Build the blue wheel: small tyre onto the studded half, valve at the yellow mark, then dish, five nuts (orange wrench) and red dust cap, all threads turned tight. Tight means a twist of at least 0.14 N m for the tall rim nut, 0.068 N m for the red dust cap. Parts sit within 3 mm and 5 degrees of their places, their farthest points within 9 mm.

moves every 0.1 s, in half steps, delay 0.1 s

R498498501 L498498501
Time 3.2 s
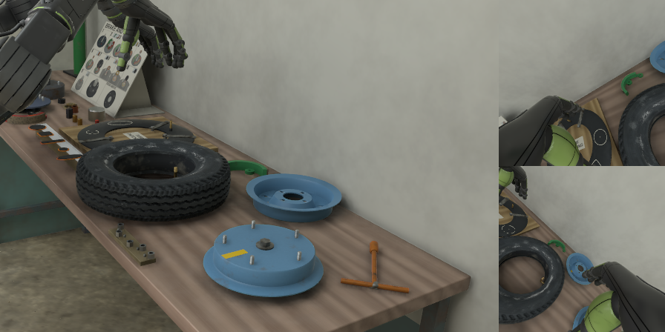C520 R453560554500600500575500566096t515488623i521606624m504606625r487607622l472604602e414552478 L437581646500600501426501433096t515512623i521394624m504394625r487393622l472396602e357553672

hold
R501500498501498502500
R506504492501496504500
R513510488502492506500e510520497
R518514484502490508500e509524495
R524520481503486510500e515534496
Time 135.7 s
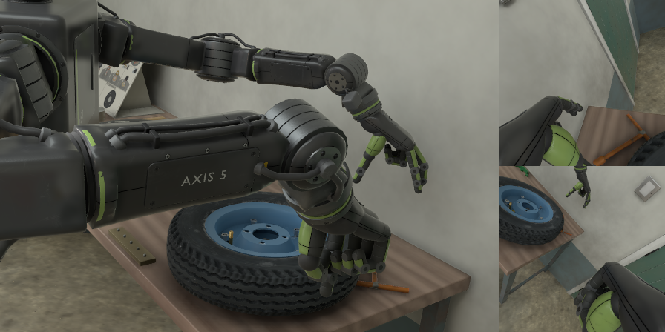C520 R526589401500600500566500575000t521544581i518548625m506544575r490540566l478539560e445542347 L574606527500600500402500522096t515510624i523398625m506396625r490460566l479461560e487561577

L500520500502498499500t500488500i500511500m500512500
L500520500t500488500i500512500m500512500
L498518501t500489500i500512500m500512500
L499516502t500490500i500512500m500512500
L499516502t500490500i500512500m500512500
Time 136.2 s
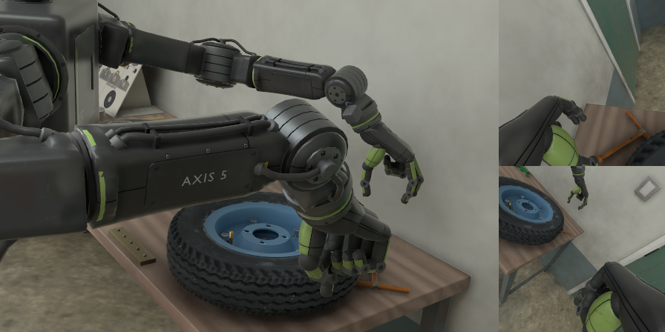C520 R526589401500600500566500575000t521544581i518548625m506544575r490540566l478539560e446542347 L574612527500600501402500521055t515489624i523420625m506417625r490460566l479461560e487563576

L499518502502500499500t500491500i500507500m500512500
L501518502t500490500i500506500m500505500
L500518500502498499500t500495500m500505500
L498518501t500497499i500504499m500503499r500500499
L498520501t500497500i500501500m500503500r499500500
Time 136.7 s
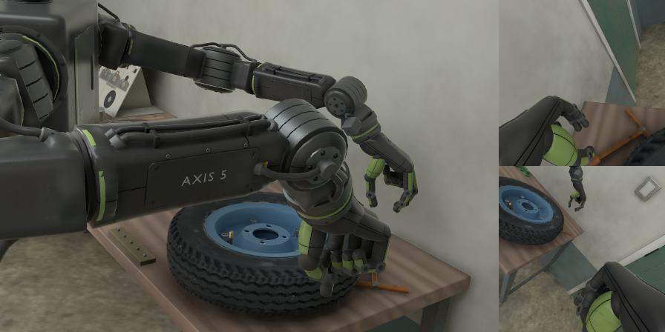C520 R526589401500600500566500575000t521544581i518548625m506544575r490540566l478539560e446542347 L574617527500600502402500521029t515476625i523433626m506431626r490460566l479461560e487566575

L499520502t500495499i500503499m500502499r500500499
L499522502t500498500i500499500m500501500r500500501
L501526502
L500528500m500500501
L498528501
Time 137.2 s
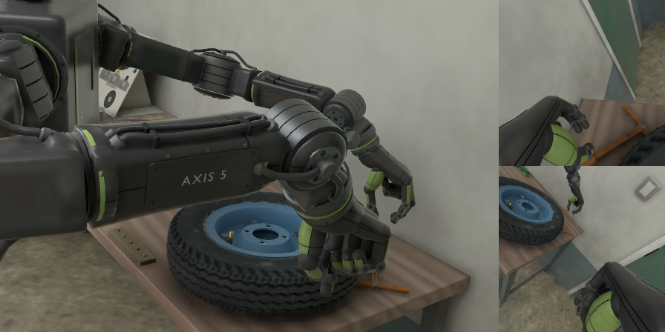C520 R526589401500600500566500575000t521544581i518548625m506544575r490540566l478539560e445542347 L575624527500600502402500520023t515472624i523434625m506434625r490460566l479461560e486569573

L497530503
L497530503
L498532501
L498532501
L498532501e502506491
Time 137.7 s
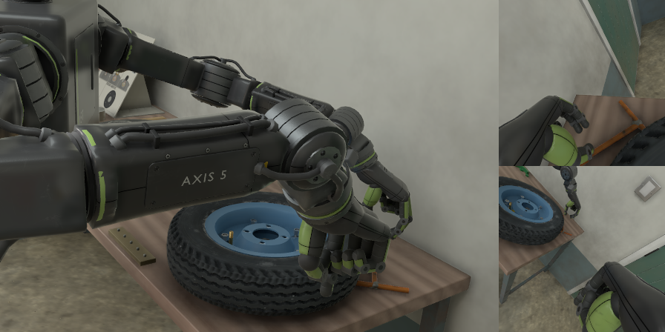C520 R526589401500600500566500575000t521544581i518548625m506544575r490540566l478539560e445542347 L575632527500600503402500520024t515473624i523434625m506434626r490460567l479461560e486573571

L499528502e502506491
L499516502499498498500
hold
hold
hold
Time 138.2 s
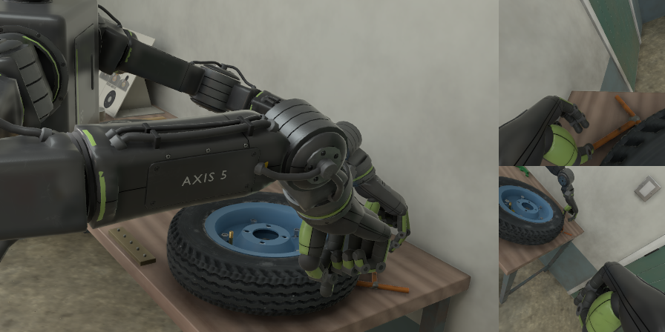C520 R526589401500600500566500575000t521544581i518548625m506544575r490540566l478539560e445542347 L575639527501600502402500520024t515473624i523434625m506434626r490460567l479461560e486574570

L496514501
L494532502
L492536502500502500500
L494526502
L497520503
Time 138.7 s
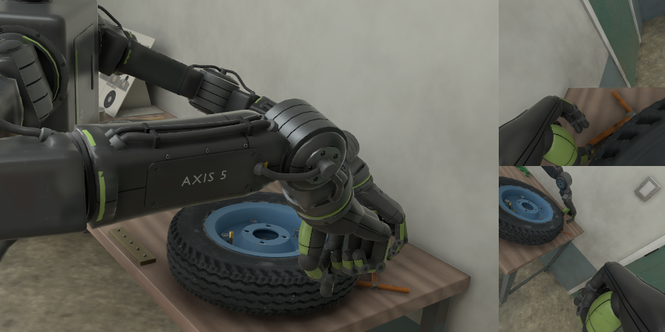C520 R526589401500600500566500575000t521544581i518548625m506544575r490540566l478539560e446542347 L574644527501600503402500520024t515473624i523434625m506434626r490460567l479461560e485577569

L499516502
L498508501
hold
hold
hold
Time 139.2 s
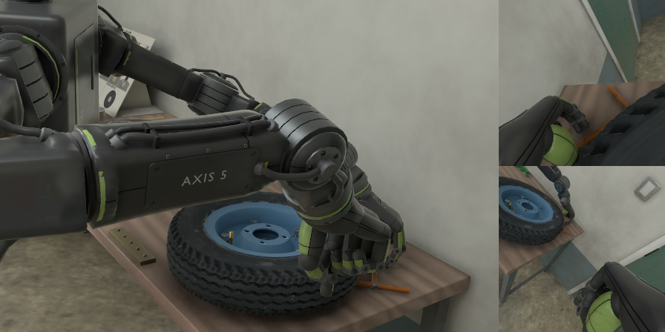C520 R526589401500600500566500575000t521544581i518548625m506544575r490540566l478539560e446542347 L574648527501600503402500521024t515473624i523434625m506434626r490460567l479461560e485579567

L497500503
L499502502
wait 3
Lt500496500i500504500m500506499
hold
Lt500496500m500506499
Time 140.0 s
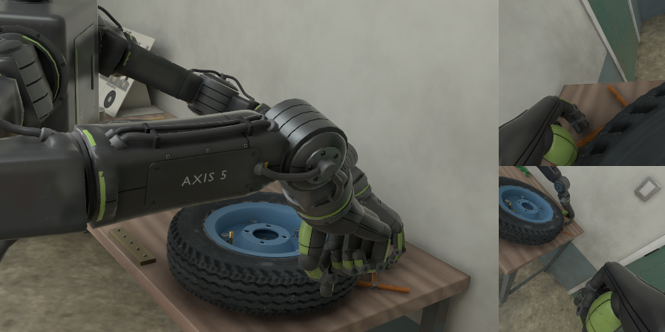C520 R526589401500600500566500575000t521544581i518548625m506544575r490540566l478539560e446542347 L574648527501600503402500521022t515472624i523434625m506435626r490460567l479461560e485579567

Lt500501500i500504500m500504500
Li500504500m500504500
Li500504500m500504500
Li500504500m500504500
Li500504500m500499500
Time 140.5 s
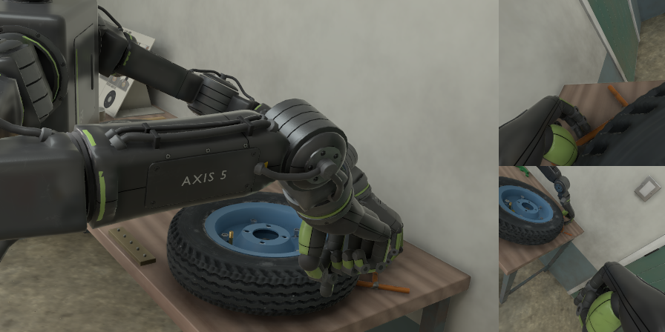C520 R526589401500600500566500575000t521544581i518548625m506544575r490540566l478539560e446542347 L574648527501600503402500521014t515471624i523441625m506443625r490460567l479461560e485579567

L496498501i500504500
Li500504500m500498500
Li500505500
Lt500495499i500501499m500501499r500500499
Lt501489497i499503498m500504498r500500497l500500498
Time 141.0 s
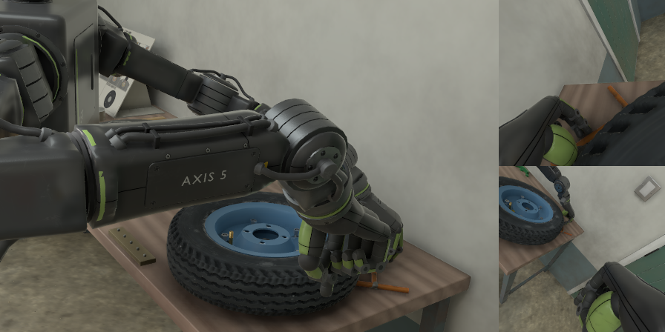C520 R526589401500600500566500575000t521544581i518548625m506544575r490540566l478539560e446542347 L574648527501600503402500521012t515472624i524446626m506443625r490460567l479461560e485579567

Lt502482495i498505497m500507497l501500497
L501496504500492500500i498508497r500500497
L505496509500482500500i498509497m499506498r500500497l501499497
L505496511500474500500i498510496m499507497r500500497
L506496513500470500500r500500497l500500498
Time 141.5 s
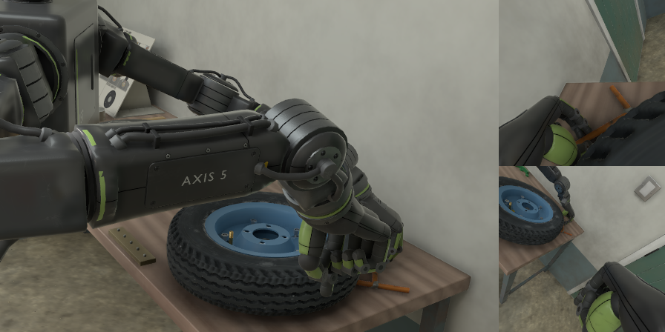C520 R526589401500600500566500575000t521544581i518548625m506544575r490540566l478539560e446542347 L574648528500600503401500515007t515468624i524446625m506444624r490460563l479461556e485579567

L506496513500470500500t503485496i498508497r500500497l500500498
L506496513500470500500
L508496512500470500500r500499497l500499498
L508496512502470499500
L505496509502478499500t501492498i499504499m500504499r500500499
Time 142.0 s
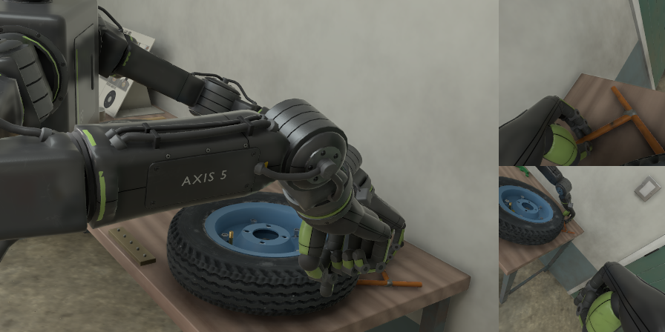C520 R526589401500600500566500575000t521544581i518548625m506544575r490540566l478539560e445542347 L576648531500600502401500487007t514468624i523446625m506445624r490460559l479460553e487580563

L499496504500490500500t500500499i501500500m500501500r500501501l500501501
Lt500502500i500498500m500498500
Lt500504500i500496500m500496500r500500501
Lt501506500i501487500m500490500r500500502l500500502
Li500490500
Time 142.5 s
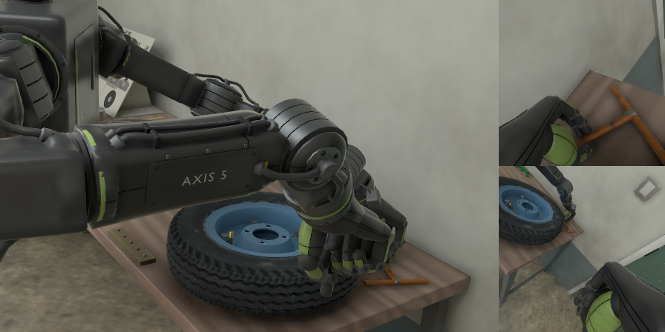C520 R526589401500600500566500575000t521544581i518548625m506544575r490540566l478539560e445542347 L577648532499600503403500477012t514471624i523444625m506443625r490460559l478460553e487580561

Lt501501500i500493500r500499504
Lr500499504l500500502
L499494496t500498500r500500504
L503486487
L504482478r500500502l500500502
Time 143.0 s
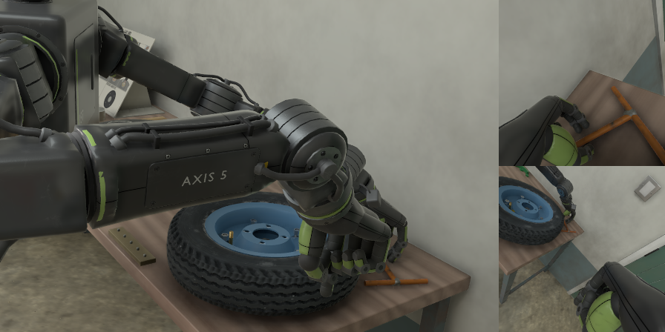C520 R526589401500600500566500575000t521544581i518548625m506544575r490540566l478539560e446542347 L577648532499600503403500477024t515474624i524434625m506434625r490460564l478460556e487580561

L503482474
L503482474e514488482
L505480472l501501502
L504484478
L501492489
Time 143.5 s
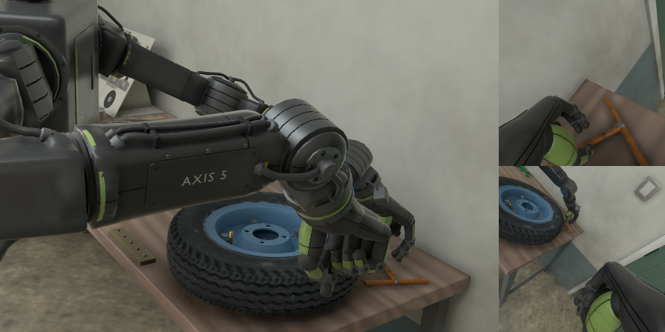C520 R526589401500600500566500575000t521544581i518548625m506544575r490540566l478539560e446542347 L579643524499600503403500477024t515473624i524434625m506434625r490460566l478461558e490578557

hold
hold
hold
L494508500500508500500
L489518499500514500500
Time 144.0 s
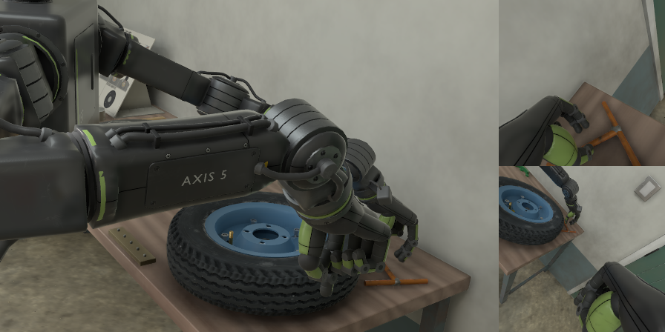C520 R526589401500600500566500575000t521544581i518548625m506544575r490540566l478539560e446542347 L579643523499600503402500478024t515473624i524434625m506434625r491460566l479461560e491578555

L489522499500512500500
L494518500499506498500
L498516501
L498514501
hold
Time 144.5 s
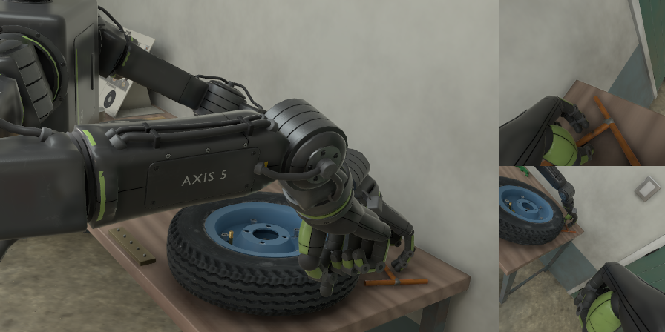C520 R526589401500600500566500575000t521544581i518548625m506544575r490540566l478539560e446542347 L578648522500600503401501485024t515473624i524434625m506434625r491460566l479461560e489580556

L497502503
hold
Li500499500
Lt500496500i500505500m500504500
hold
Lm500504500
Lt500496500i500506499m500504500
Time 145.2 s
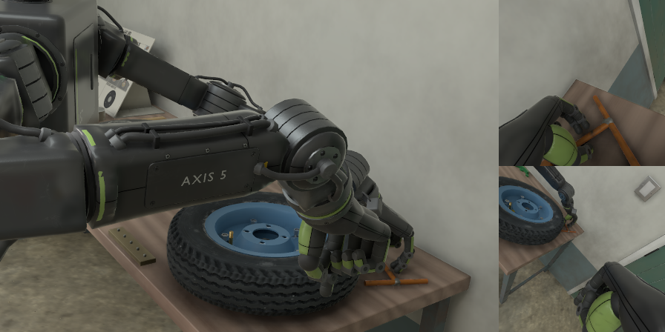C520 R526589401500600500566500575000t521544581i518548625m506544575r490540566l478539560e446542347 L578649522500600503401501485019t515471624i524436626m506437625r491460566l479461560e489580555

Li500506499m500504500
Lt500497500i500505500m500504500
Lt500496500i500504500m500504500
Lt500501500i500499500m500504500
Lt500499500i500501500m501500500
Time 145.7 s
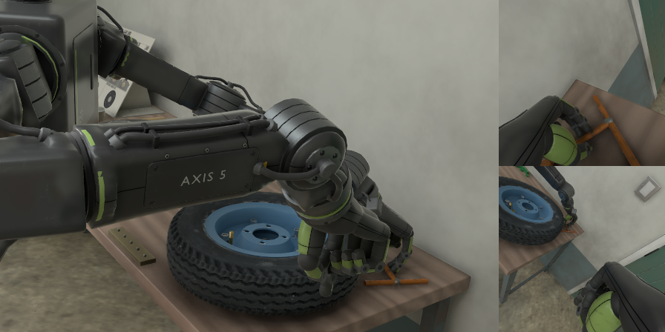C520 R526589401500600500566500575000t521544581i518548625m506544575r490540566l478539560e446542347 L578648522500600503401501485010t515468624i524443626m506443625r491460566l479461560e489580555

Lt501493498i499504499m500502499l500500499
Lt501486496i498507498m499505497r500500497l500500498
Lt502482494i498509497m499507496l501500497
L497500503
L501494502m500507497r499500497l501499497
L502484501
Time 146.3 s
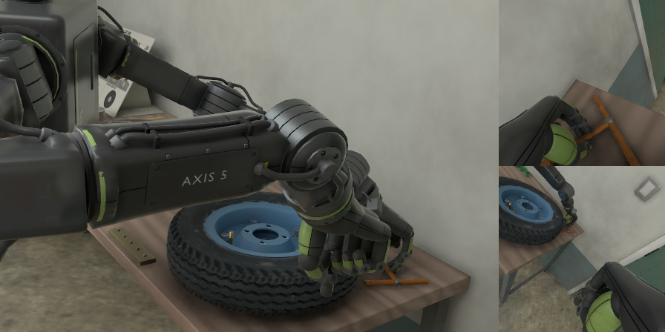C520 R526589401500600500566500575000t521544581i518548625m506544575r490540566l478539560e446542347 L578649522500600503401501485007t515466624i524444625m506443625r491460563l479461557e489580555

L504472501r500500497l500500498
L504460499r500499497l500500498
L502446499500502500500
L500434500
L499424502m499508496r500499498l500499498e509466518
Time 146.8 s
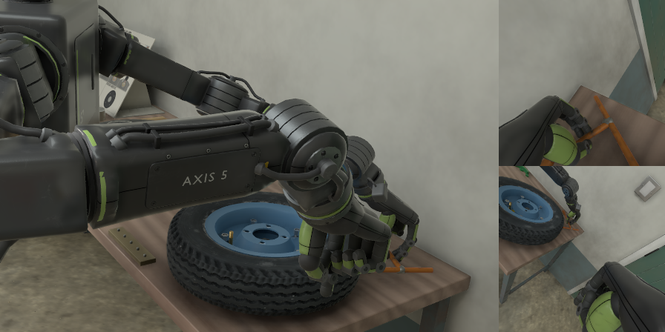C520 R526589401500600500566500575000t521544581i518548625m506544575r490540566l478539560e445542347 L580640522500600503401500486007t515466624i524444625m507443625r490459559l479460553e490578557

L498418501e509462518
L496416501e510464514
L496418501r500499498l500499499e509466510
L496418501e510464507
L497424503
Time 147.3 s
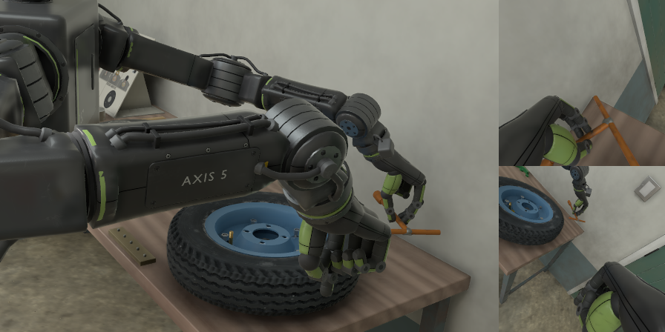C520 R526589401500600500566500575000t521544581i518548625m506544575r490540566l478539560e445542347 L580619522500600503401501485007t515466624i524444626m506443625r490458556l478459551e492569562

L497450503
L496480501
hold
hold
B499500500
B492504500
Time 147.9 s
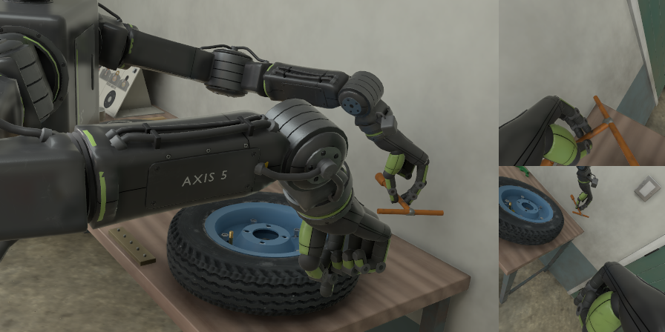C520 R526589401500600500566500575000t521544581i518548625m506544575r490540566l478539560e445542347 L580611522500600503401500485007t515466624i524444626m506443625r490457556l478459551e493564563

B479512500
B465519499
B455524499
B453525499
B457524499
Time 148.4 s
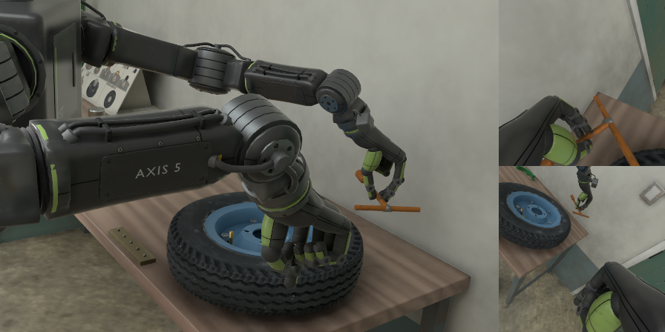C520 R513589407500600500566500575000t521544581i518548625m506544575r490540566l478539560e431542352 L567611528500600503401500485007t515466624i524444626m506443625r490457556l478459551e479564571

B466518499
B480511499
L511504495
hold
hold
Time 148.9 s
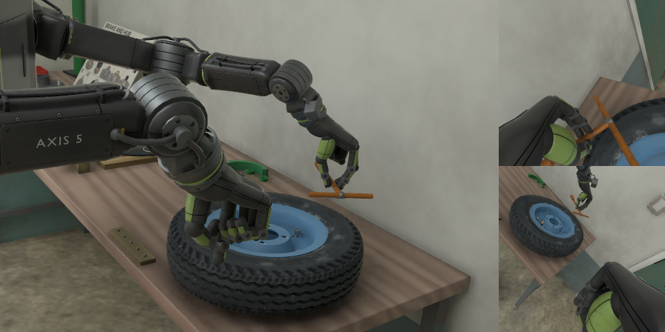C520 R496588414501600500567500574000t521544581i518548625m506544575r490540566l478539560e416542360 L550611535501600503401501486007t515466624i524444626m506443625r490457556l478459551e464564576

hold
hold
hold
hold
hold
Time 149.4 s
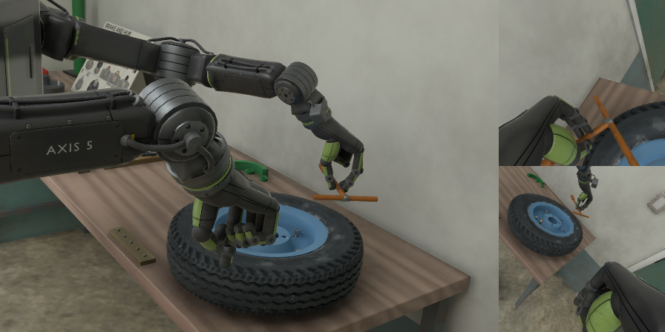C520 R497589413500600500567500575000t521544581i518548625m506544575r490540566l478539560e416542360 L551611535500600503401501486007t515466624i524444626m506443625r490457556l478459551e465564577

hold
hold
R512476534503496497500 L494472502485498500500
R525454566507492494500 L490448503470494498500
R533444580509490493500 L493436504464492498500t501485495i498509496l500499500
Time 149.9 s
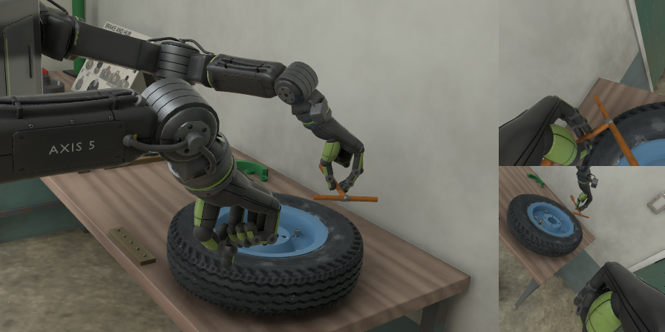C520 R499588415501600501566499575000t521544581i518548625m506544575r490540566l478539560e418541360 L551610534500600499401500485007t515466624i524444626m506443625r490457556l478459551e464564577

R535448580510492493500 L494440502465494500500
R537456579510492493500 L494440500465494500500
R536464577509492495500 L493444496465492500500
R537472579509492495500e564474536 L489452491465492500500
R538480583509492493500 L485460485465494500500
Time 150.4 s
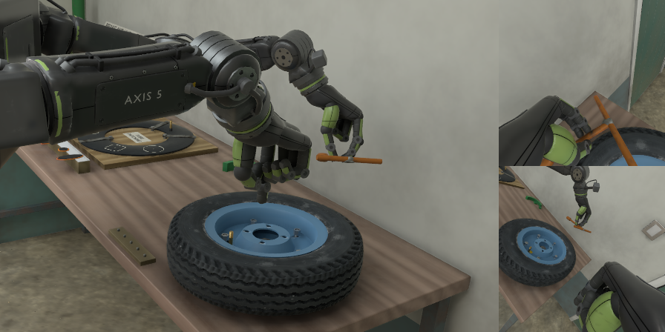C520 R509576437506599509559489580000t521544581i518548625m506544575r490540566l478539560e434536366 L550594533502594467402495479007t514466624i523444625m506443625r490457556l478458551e461563584

R539486587509492493500 L481474476465494500500
R539494587507492494500 L479486469465494500500
R540496589507494494500 L477496463465494500500e484530509
R540498589509494493500 L477502463463492500500e482532509
R540498589509492493500e562496564 L479512469463492500500
